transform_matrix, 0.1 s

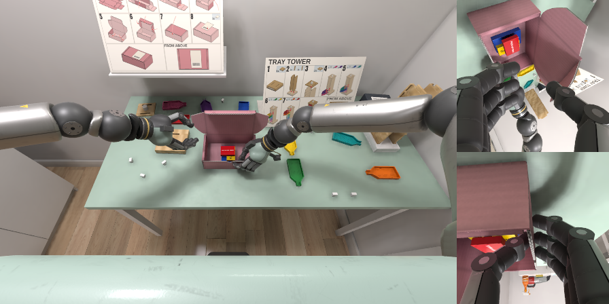R 512 -47 850, -1 57 -82, -100 -1 0, 0, tips 0 -9 145, 23 7 147, 0 7 146, -23 7 147. L 536 132 1008, 45 -62 -64, 83 1 56, 33, tips 0 26 145, 23 -24 146, 0 -25 147, -23 -25 146. Base. Head 0 56. Camera 126 1 1504, 56 0 -83, 0 -100 0
right matrix: 0.008 -1.000 -0.011 0.512 -0.821 -0.013 0.570 -0.047 -0.570 0.004 -0.822 0.850; gripper: 0.000; thumb: 0.000 -0.009 0.145; index: 0.023 0.007 0.147; middle: 0.000 0.007 0.146; ring: -0.023 0.007 0.147
left matrix: 0.346 0.826 0.446 0.536 0.784 0.007 -0.621 0.132 -0.515 0.564 -0.645 1.008; gripper: 0.033; thumb: 0.000 0.026 0.145; index: 0.023 -0.024 0.146; middle: 0.000 -0.025 0.147; ring: -0.023 -0.025 0.146
base: 0.000 0.000 0.000
head: 0.002 0.977

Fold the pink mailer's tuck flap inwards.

right matrix: 0.009 -1.000 -0.010 0.512 -0.820 -0.013 0.572 -0.047 -0.572 0.004 -0.820 0.850; index: 0.023 0.008 0.147; middle: 0.000 0.008 0.146; ring: -0.023 0.008 0.147
left matrix: 0.303 0.868 0.394 0.543 0.774 0.017 -0.632 0.145 -0.555 0.497 -0.667 1.013; gripper: 0.035; thumb: 0.000 0.027 0.145; index: 0.023 -0.025 0.146; middle: 0.000 -0.026 0.147
